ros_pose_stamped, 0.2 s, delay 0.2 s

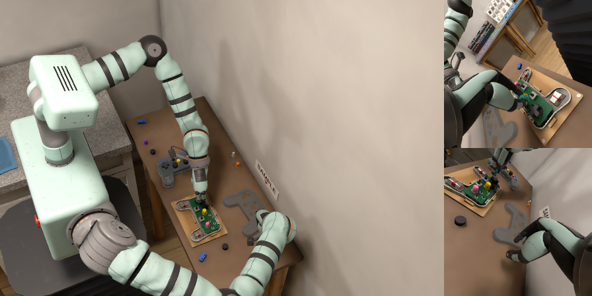R 491 -190 64, 0 0 -100, 26 97 0, 12, tips 13 22 105, 12 57 106, 6 37 62. L 367 -8 74, 0 1 -100, 21 98 1, 1, tips 13 -30 105, 13 -50 106, 6 -37 54. Base. Camera 4 -836 1452, 29 55 -78, 90 -43 3
right_pose: {position: {x: 0.4915, y: -0.1898, z: 0.0643}, orientation: {x: -0.131, y: -0.991, z: 0.000, w: 0.000}}
right_gripper: {position: 0.0119}
right_thumb: {thumb_x: 0.0126, thumb_y: 0.0224, thumb_z: 0.1047}
right_index: {index_x: 0.0124, index_y: 0.0569, index_z: 0.1059}
right_middle: {middle_x: 0.0057, middle_y: 0.0369, middle_z: 0.0619}
left_pose: {position: {x: 0.3666, y: -0.0084, z: 0.0742}, orientation: {x: -0.105, y: -0.994, z: -0.003, w: 0.001}}
left_gripper: {position: 0.0008}
left_thumb: {thumb_x: 0.0129, thumb_y: -0.0303, thumb_z: 0.1047}
left_index: {index_x: 0.0130, index_y: -0.0502, index_z: 0.1056}
left_middle: {middle_x: 0.0056, middle_y: -0.0372, middle_z: 0.0542}
base: {forward: 0.0000, left: 0.0000, turn_left: 0.000}

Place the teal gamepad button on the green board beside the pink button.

right_pose: {position: {x: 0.4918, y: -0.1900, z: 0.0644}, orientation: {x: -0.132, y: -0.991, z: 0.000, w: 0.000}}
right_gripper: {position: 0.0116}
right_thumb: {thumb_x: 0.0126, thumb_y: 0.0222, thumb_z: 0.1047}
right_index: {index_x: 0.0124, index_y: 0.0568, index_z: 0.1059}
right_middle: {middle_x: 0.0056, middle_y: 0.0370, middle_z: 0.0621}
left_pose: {position: {x: 0.3738, y: -0.0958, z: 0.0706}, orientation: {x: -0.131, y: -0.991, z: -0.001, w: -0.001}}
left_gripper: {position: 0.0000}
left_thumb: {thumb_x: 0.0138, thumb_y: -0.0384, thumb_z: 0.1025}
left_index: {index_x: 0.0141, index_y: -0.0423, index_z: 0.1032}
left_middle: {middle_x: 0.0055, middle_y: -0.0371, middle_z: 0.0547}
base: {forward: 0.0001, left: 0.0000, turn_left: 0.000}
